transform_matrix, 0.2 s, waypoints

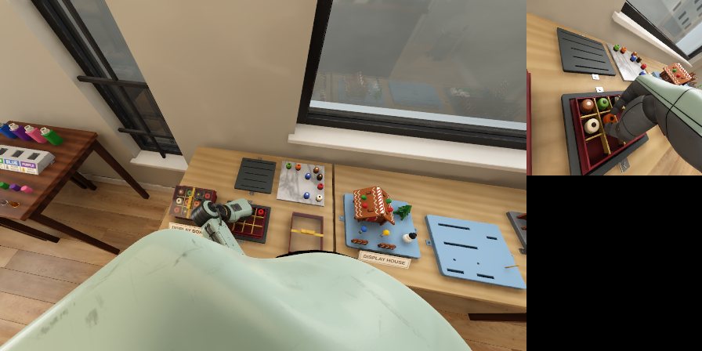R 270 375 51, -1 1 -100, 98 -18 -1, 10, tips 19 36 149, 21 76 150, 8 53 80, -14 50 72. Base. Head 44 56. Camera 81 50 915, 40 39 -83, 69 -72 0
matrix: 0.185 0.983 -0.006 0.270 0.983 -0.185 0.007 0.375 0.006 -0.007 -1.000 0.051; gripper: 0.010; thumb: 0.019 0.036 0.149; index: 0.021 0.076 0.150; middle: 0.008 0.053 0.080; ring: -0.014 0.050 0.072
base: 0.000 0.000 0.000
head: 0.767 0.979

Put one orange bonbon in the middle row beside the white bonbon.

matrix: 0.185 0.983 -0.005 0.270 0.983 -0.185 0.007 0.375 0.006 -0.006 -1.000 0.051; gripper: 0.009; thumb: 0.019 0.035 0.149; ring: -0.013 0.049 0.072
head: 0.764 0.979
